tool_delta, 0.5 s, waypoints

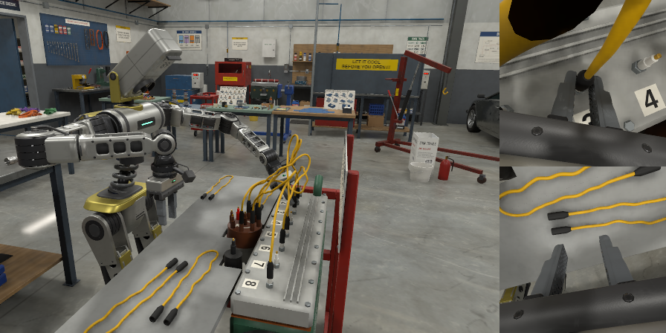R -217 412 891, 1 100 0, -33 0 -94, 39. L 183 533 1318, 48 74 -47, -70 1 -71, 17. Base. Camera 610, 0 28 96, 100 -2 0

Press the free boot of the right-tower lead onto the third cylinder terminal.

R503500501500499500500 L494501504500495500484 B500500500
